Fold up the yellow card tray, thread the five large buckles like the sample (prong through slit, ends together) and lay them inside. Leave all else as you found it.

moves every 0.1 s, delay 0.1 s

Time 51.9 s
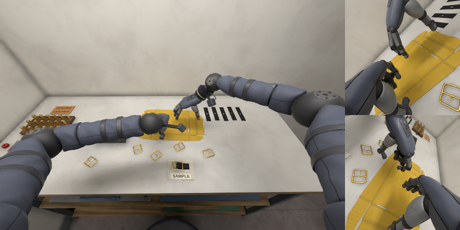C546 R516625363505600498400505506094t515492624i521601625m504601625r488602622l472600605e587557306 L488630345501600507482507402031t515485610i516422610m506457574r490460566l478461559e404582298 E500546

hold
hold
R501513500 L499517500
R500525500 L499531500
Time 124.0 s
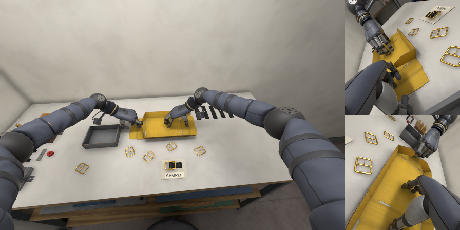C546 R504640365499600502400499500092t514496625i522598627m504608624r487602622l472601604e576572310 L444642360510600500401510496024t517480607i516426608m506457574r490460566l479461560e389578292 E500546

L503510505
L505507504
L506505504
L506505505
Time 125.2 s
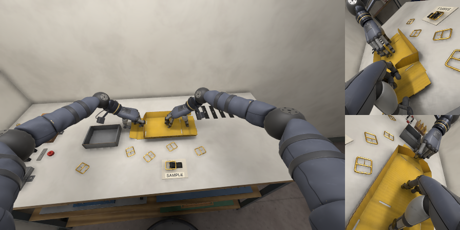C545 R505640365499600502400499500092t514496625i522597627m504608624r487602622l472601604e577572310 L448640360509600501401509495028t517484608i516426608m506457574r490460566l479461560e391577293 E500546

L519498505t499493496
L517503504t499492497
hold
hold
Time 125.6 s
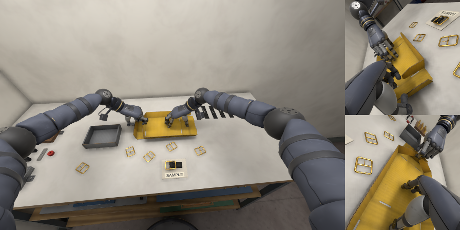C545 R504641365499600502400499500092t513496625i522597627m504608624r487602622l472601604e576572310 L452636361509600501401509495021t517477604i516426608m506457574r490460566l479461560e391575295 E500546

Lt500501501
Rt502522502 L500510504t500503502
Lt500505502
R506529501 Lt500506503
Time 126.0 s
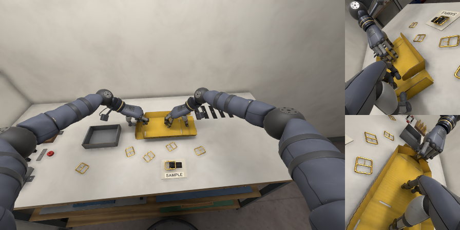C545 R504640365499600502400499500092t513496625i522598627m504608624r487602622l472601604e576572310 L453637361509600501401509496018t516474603i516426608m506457574r490460566l479461560e392575295 E500546

L499510504t501507506i499497505
Lt499512514i498487514
L499511504t500523519i499476516
Lt499531518i500475509
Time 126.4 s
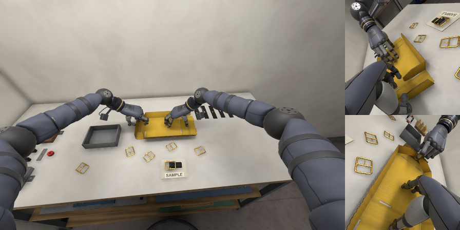C545 R504641365500600502400500500092t513496625i522598627m504609624r487602622l472601604e576572311 L453635361510600502401510496026t517477609i514416619m506457574r490460566l479461560e391575295 E500546

Lt498532511
Lt498521501i501494499
L501506507499500499500t499510497
L501502504t500507498
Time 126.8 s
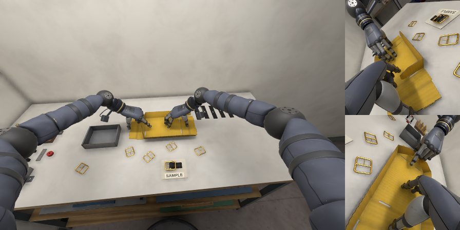C546 R504640364499600501400499500092t514496625i523598627m505608624r487602622l472601604e576572309 L453638360509600500400509496070t516510623i515395624m506457574r490460566l479461560e392576294 E500546

L500502504t499498501i500501501
L498502505499499501500t500489502i500510502
Rt502520502i499493501 L496502506499497502500t500486503i500507502r500500499
L495503506500497501500t500496500i499500500r499500500
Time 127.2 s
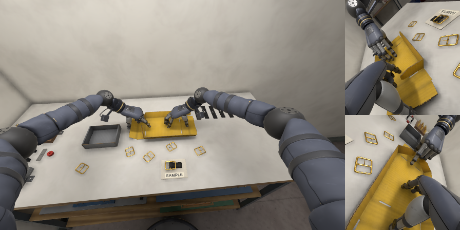C545 R504640365500600502400500500092t514496625i522598627m504608624r487602622l472601604e576572310 L452638360508600500400508495063t516506624i515401625m506457574r490460566l479461560e392576295 E500546

L495506505t500496501i500506501r500500499
L496507504t500485502i501519502m500500498r500500498l500500498
Rt502519502i498494501m500492502 L498505504499500499500t500472501i501531501m500500497r500500497l501500497
L500503505499500498500t500504499i500495499m500500501r500500501l501500500
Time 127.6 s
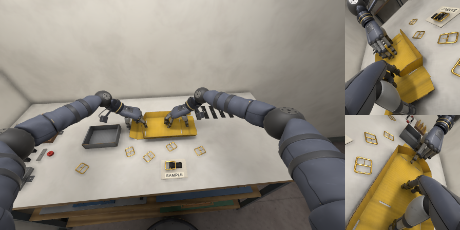C545 R504640365499600502400499500092t514496625i522597627m504608624r487602622l472601604e576572310 L450639360508600501401508493045t515495626i516414627m506456573r490460565l478461559e391576294 E500546

Rt502518502i498495501 L503504505499500497500i499484498l500500502
Rm500493502 L508504505499500497500t499518498l500500502
Rt502517502i498496501 L513503505500500496500t500506499
Rt502516502 L515500506500500495500
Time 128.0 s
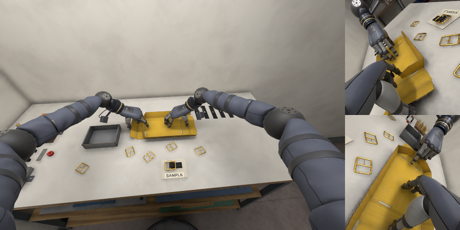C545 R504640365499600502400499500092t514495625i522597627m504608624r487602622l472601604e576572310 L453638361512599501401512493057t515503625i515405626m506457574r490460566l479461560e391577293 E500546

L515498506500500494500t500498500e503502502
Rt501515502m500493502 L512494506500500492500e500501500
Ri498495501 L507489505500500489500t500496500
Rt501514502 L505486505500500488500
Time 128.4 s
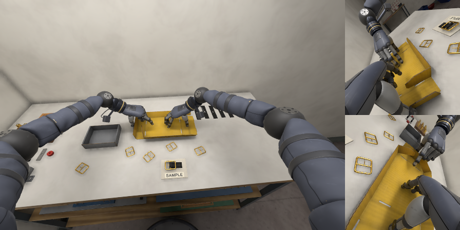C545 R504640365500600501400500500092t514496625i522598627m504608624r487602622l472601604e576572310 L458634361522597502403522493059t515504624i515404626m506457574r490460566l479461560e392577294 E500546

L506485505500500488500
L508487505500500489500t500496501
L510489506500500490500
Ri498496501 L511492506500500491500t500495501
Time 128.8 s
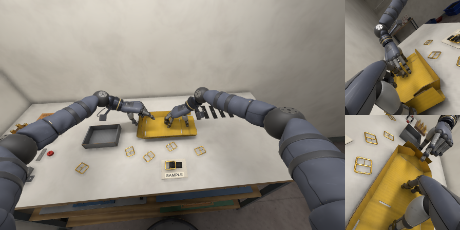C545 R504640365500600501400500500092t514495625i522598627m504608624r487602622l472601604e576572310 L462627361538592503408539493059t515504624i515404626m506457574r490460566l479461560e391580292 E500546

L510496506500500493500
L501503505499500499500
R506529500 L488511504498500507500
L478517503498500513500
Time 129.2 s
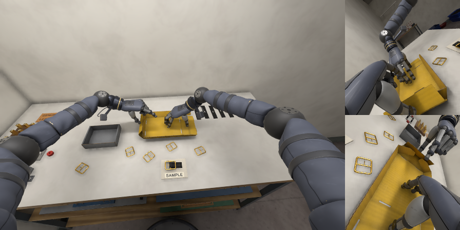C545 R504640365500600501400500500092t514496625i522598627m504608624r487602622l472601604e576572310 L463625361543590503410543493056t515501624i515404626m506457574r490460566l479461560e391582292 E500546

L474520503499500516500e493486500
L481516504499500512500t500499500
Lt500502500
L498505504
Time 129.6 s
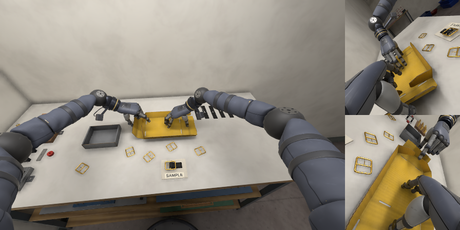C545 R504641365500600501400500500092t514496625i522598627m504608624r487602622l472601604e576572310 L454631361526597502404526493054t515499625i515404626m506457574r490460566l479461560e389577292 E500546

Lt500502500
Lt500501500
hold
L499505505499500501500t500495500i500505500
L493508505499500502500t500489500i500511500
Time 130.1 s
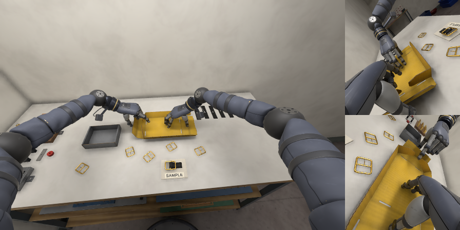C545 R504640365500600501400500500092t514496625i522598627m504608624r487602622l472601604e576572310 L454631361526597502404526493057t515502625i515405626m506457574r490460566l479461560e389577291 E500546

L488510505499500503500t500489500i500511500
L488510504499499504500t500490500i500511500
L491509504499500503500t500490500i500511500
L494508504t500491500i500512500
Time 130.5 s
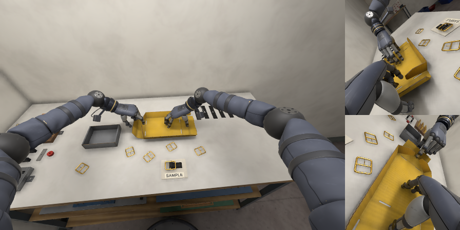C545 R504640365500600501400500500092t514496625i522598627m504608624r487602622l472601604e576572310 L449633360521598502403521492036t515489625i515419626m506457574r490460566l479461560e388577291 E500546

L495509505499500500500t500491500i500512500
L496509505t500491500i500513500
L497509505t500490500i500506500
L498509504499500501500t500492500i500504500
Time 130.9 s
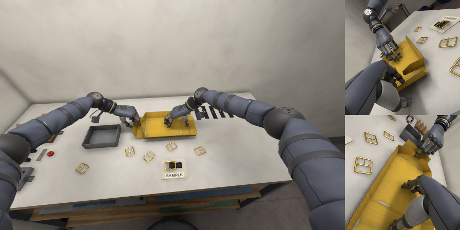C545 R504640365500600501400500500092t514496625i522598627m504608624r487602622l472601604e576572310 L447636360521598501403521492017t515477625i515434626m506457574r490460566l479461560e388578290 E500546

L499509504499500503500t501491498i502511497m500500499r500500499l500500499
L500509505499500505500t502482494i504522493m500500497r500500497l500500497
L501508505499500506500t503475490i505529488l501500497
L501508505499500507500t501484494i502517493m500500497r500500497
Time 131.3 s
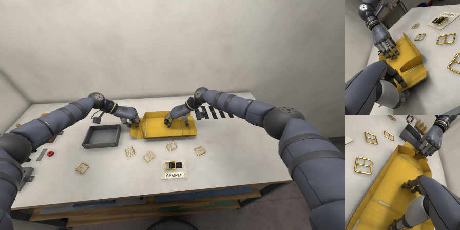C545 R504640365500600501400500500092t514496625i522598627m504608624r487602622l472601604e576572310 L447638360516599501402516492000t516463622i518447623m506456572r490460564l478461558e389578291 E500546

L501508505499500508500t500493498i501511496m500500497r500500497l501499498
L502507505499500509500t500496499i501507498m500500497l501499498
L503506505498500510500t500499500i501504499m500500497r500500497l500500498e504489507
L505506505498500512500t500502500i500501499m500500497l500500498
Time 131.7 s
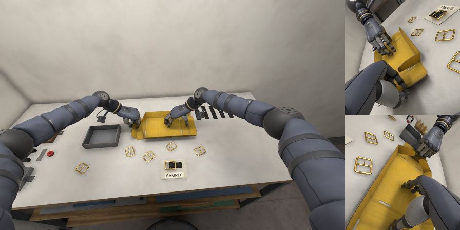C545 R504640365500600502400500500092t514496625i522598627m504608624r487602622l472601604e576572310 L447639360504600500400504492000t516463622i517448623m506456569r490460561l479460555e390576293 E500546

L507506505498500513500t500503501i500498500m500500497r500499497l500500498
L509505505498500515500t500504501i499496501r500499499l500499499
L511504505498500516500t500503501i499495502r500498500
L512503505498500516500i500497502m500500502r500499502l500500501
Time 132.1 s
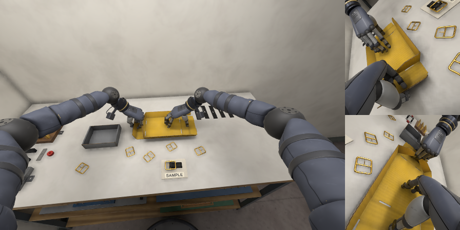C545 R505640365500600502400500500092t514496625i522598627m504608624r487602622l472601604e576572310 L449640361483599498402483492002t516469624i517447623m506456566r490459558l479460553e394571298 E500546

L511505505498501516500i499497501m500500503r500500503l500501502
L511506505498501514500m500500504r500501503l500501503
L511506504499501511500t499499500m500500503r500501503
L508505505499500506500i499496502m500500503l501500502
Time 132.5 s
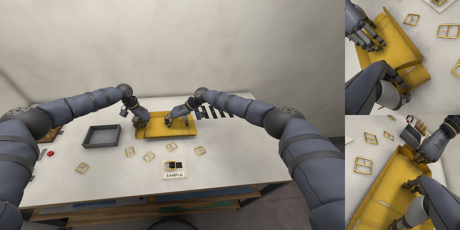C545 R504640365500600501400500500092t514496625i522598627m504608624r487602622l472601604e576572310 L453639361463593497408463493006t516473625i517448623m506456569r490459562l478460556e402567304 E500546

L506505505499500502500i499495502r500500502l501500502
Lm500500502
Lt500496499
Ll500500501
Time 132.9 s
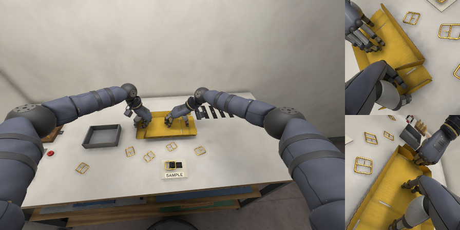C545 R505640365500600502400500500092t513496625i522598627m504608624r487602622l472601604e576572310 L454639361459591497409459492008t515475625i517449623m506456572r490459564l479461558e405566306 E500546

Lm500500501r500500501
L501502504499500497500e497498499
L495495504500500491500i499491502e485497493
L491488504500501486500t500497500i499488502m500500501r500500501l500500501
L490481504500500483500i499490501
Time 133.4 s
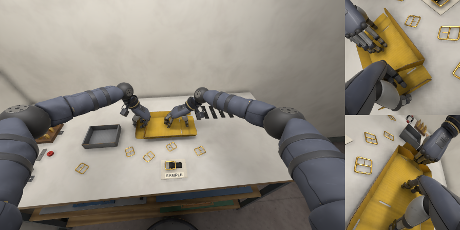C545 R504640365500600501400500500092t514496625i522598627m504608624r487602622l472601604e576572310 L452637361467594497406466492010t516474625i516442625m506456573r491460565l479461559e402565304 E500546

L491477504501500481500
L487477504501500481500i499497500
L483482504501500482500
L482493504500500485500
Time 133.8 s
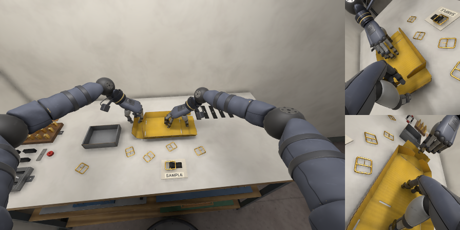C545 R504640365500600501400500500092t514496625i522598627m504608624r487602622l472601604e576572310 L449626360493600500401493492012t516472625i515435626m506456574r491460566l479461559e391566297 E500546

L483502504500500488500
L484506504500500490500
L485509503499500489500
L486516503499500486500
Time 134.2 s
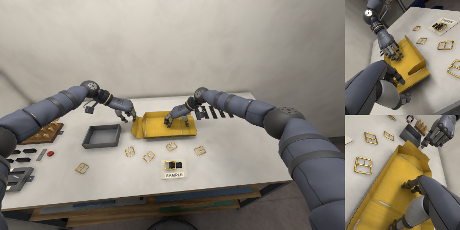C545 R504640365500600501400500500092t514496625i522598627m504608624r487602622l472601604e576572310 L442625360512599501401512492012t516472625i515434626m506456574r491460566l479461559e385570291 E500546

L488522504500500483500e499518491
L497523505501500482500
L507520506501499482500
L514515506501499483500
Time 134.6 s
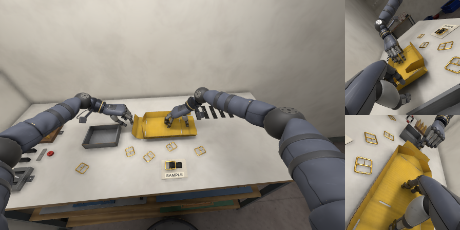C545 R505640365500600502400500500092t514496625i522598627m504608624r487602622l472601604e576572310 L440632360536593503407536493012t516472625i515435625m506456574r491460566l479461559e385577288 E500546

L517511506501500485500i500498500
L518506506500501488500i500498500
L518503506500500490500e512517500
L517501505500500491500i499496501e511519498
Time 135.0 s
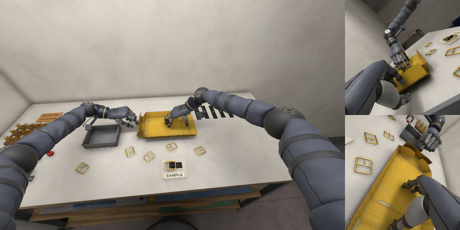C545 R505640365500600502400500500092t514496625i522598627m504608624r487602622l472601604e576572310 L447634361555583504417555494011t516472625i516437625m506456574r491460566l479461559e390586288 E500546

L515501505499500492500i499495501e510516499
L514500505499500494500e507509501
L513499506i499496501e504504500
L512498506e502501501
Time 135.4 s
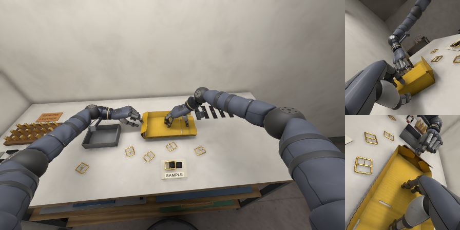C545 R504640365500600501400500500092t514496625i522598627m504608624r487602622l472601604e576572310 L453632361564577505424564493013t516472625i515433625m506456574r491460566l479461559e394592287 E500546

L511499505
L510499506i500499500
L509500506
L508501506499500502500i501500500
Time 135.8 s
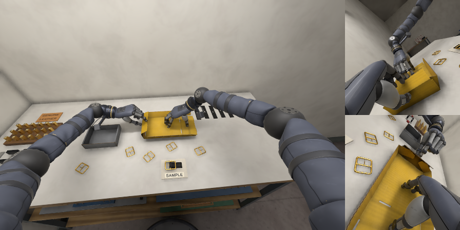C545 R504640365500600502400500500092t514496625i522598627m504608624r487602622l472601604e576572310 L458629361564577505423564493014t515473625i515432626m507456574r491460566l479461559e394592287 E500546

L507503505499500504500t499500499i500501500
L506504505499500507500i500502500
L504504505499500510500
L503504505499500511500i500503499
